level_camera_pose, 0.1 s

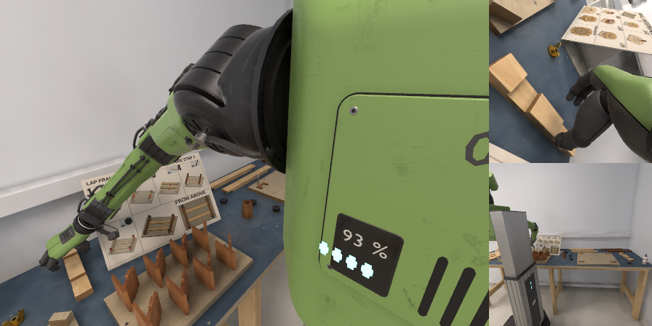R -545 502 512, -38 85 37, -70 0 -71, 57, tips 15 11 124, 24 83 125, 6 83 125, -10 40 66. Base. Camera 567, -1 37 93, 100 3 0
R364626378462585537430500429057t500500500i500500500m500500500r500500500 B500500500

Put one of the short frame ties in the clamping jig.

R364632378462585537430500429057
